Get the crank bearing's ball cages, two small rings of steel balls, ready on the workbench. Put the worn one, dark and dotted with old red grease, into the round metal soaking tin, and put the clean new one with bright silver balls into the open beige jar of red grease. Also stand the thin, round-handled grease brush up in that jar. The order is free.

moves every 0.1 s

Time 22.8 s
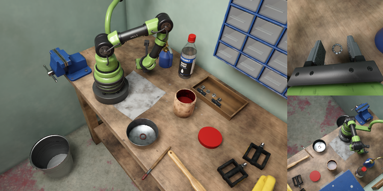C548 R500690482483562577597500522052

hold
hold
hold
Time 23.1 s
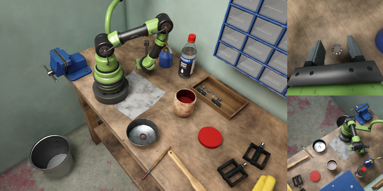C548 R500690482483562577598500522052

R499506500499499500500
R498511501
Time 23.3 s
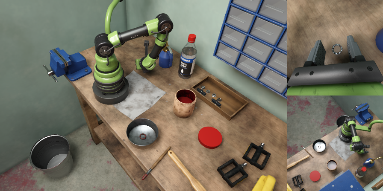C548 R500691482482562576597500523052

R498513502
R499511502
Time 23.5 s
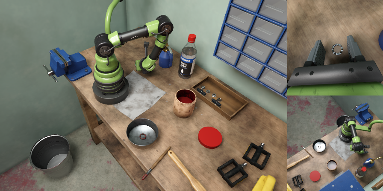C548 R500693483482562576597500523052

hold
hold
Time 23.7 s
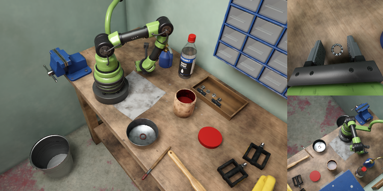C548 R500694483482562576597500523052

R500501501
hold
R500501501499500500460
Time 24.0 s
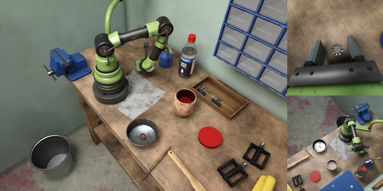C548 R500694483482562576597500523052

R500501501500500500460
R500501500500500500460
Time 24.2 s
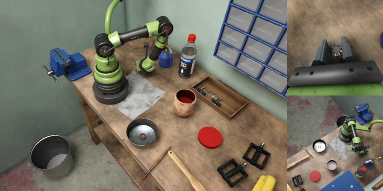C548 R500694483482563576597500523027

R500501500500500500471
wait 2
R500496498
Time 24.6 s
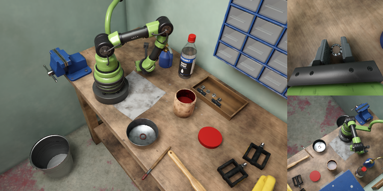C548 R500694483482563576597500523027

R501487495
R504476488499501501500
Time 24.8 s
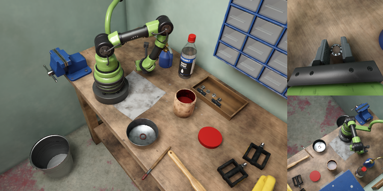C548 R500692482482563576597500523027

R509466481498503501500
R517463470495506503500
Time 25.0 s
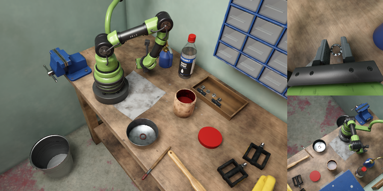C548 R501687479483564575598501521027

R525465460492510504500
R532470452488512505500
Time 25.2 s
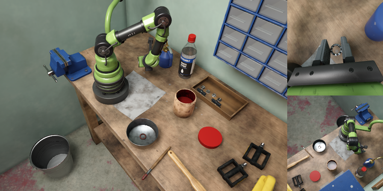C548 R505681472486567573599504516027

R536475446485514505500
R538478443483515505500
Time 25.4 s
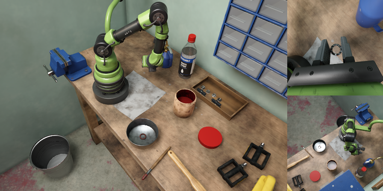C548 R511677463489572569599508508027

R538479442482516504500
R538479442481516503500
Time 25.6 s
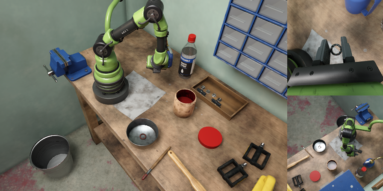C548 R517673454493578562599511498027

R537480442481516503500
R535480443480516502500
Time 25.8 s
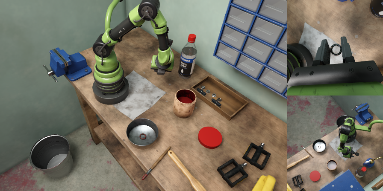C548 R523670445496584554599512488027

R534481444480516502500
R532482445480516501500
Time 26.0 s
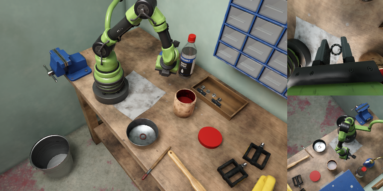C548 R528667436500589545597511479027

R532484447480516502500
R530486448481516502500
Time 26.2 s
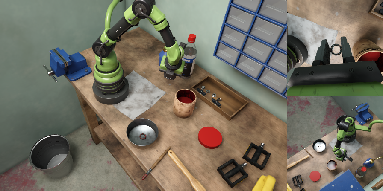C548 R533664427502593535595510469027

R530489450481515503500
R528493454481515503500
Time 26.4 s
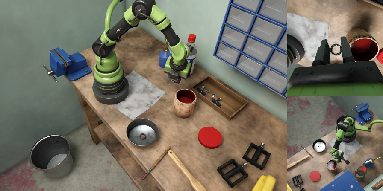C548 R538662419503597526592508460027

R526498458481514504500
R523501464483512503500
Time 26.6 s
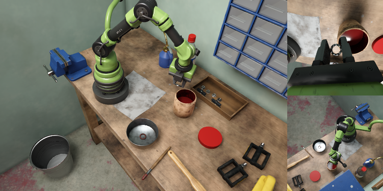C548 R542662413502599515588505453027

R520503470485510503500
R516505476487509502500
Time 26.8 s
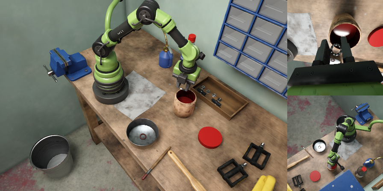C548 R545662408501600507585503448027

R513507482490507502500
R509507487493505501500
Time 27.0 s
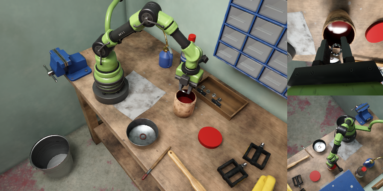C548 R547664405500600502583501444027

hold
hold
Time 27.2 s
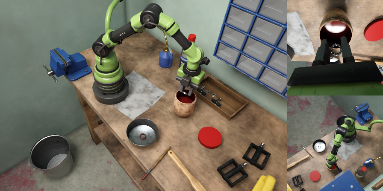C548 R548664404500600500582500443027

R501501499
hold
hold
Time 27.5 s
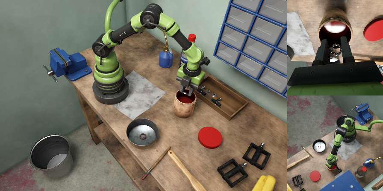C548 R548664404500600500582500443027

R499510499
R498520499
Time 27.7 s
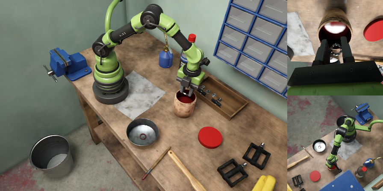C548 R548666403500600500582499443027

R498530499
R499534500
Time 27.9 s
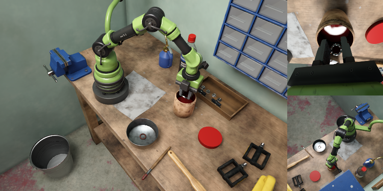C548 R547671403500600500582500443027

R499533500
R500529500
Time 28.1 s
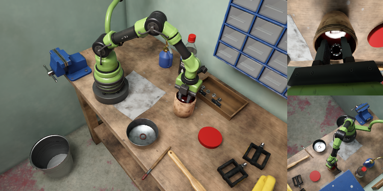C548 R547676403500600500582500443027

R500523500
R500518500
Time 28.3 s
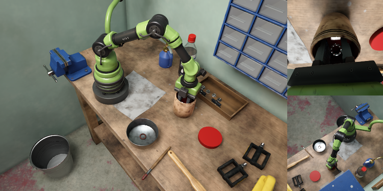C548 R547680403500600500582500443027

R500511500
hold
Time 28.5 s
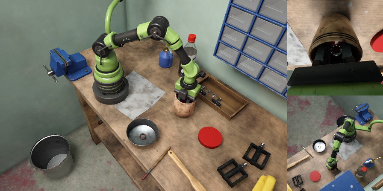C548 R547682403500600500582500443027

hold
hold
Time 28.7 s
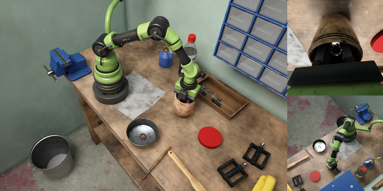C548 R547682403500600500582500443027

hold
hold
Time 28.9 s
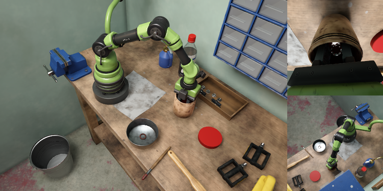C548 R547682403500600500582500443027

hold
hold
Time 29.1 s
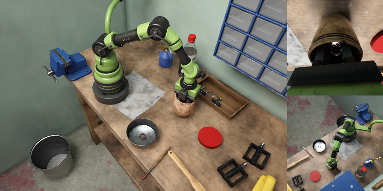C548 R547682403500600500582500443027

hold
R500500500500500500510
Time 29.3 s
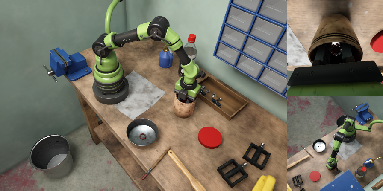C548 R547682403500600500582500443027

R500500500500500500505
hold
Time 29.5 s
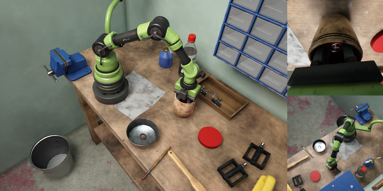C548 R547682403500600500582500443032

hold
R500498500
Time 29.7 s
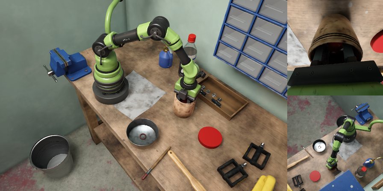C548 R547682403500600500582500443032

R500490500
R500479500
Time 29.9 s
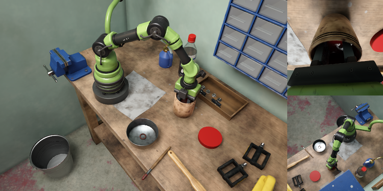C548 R547681403500600500582500443032

R500466500
R499456498
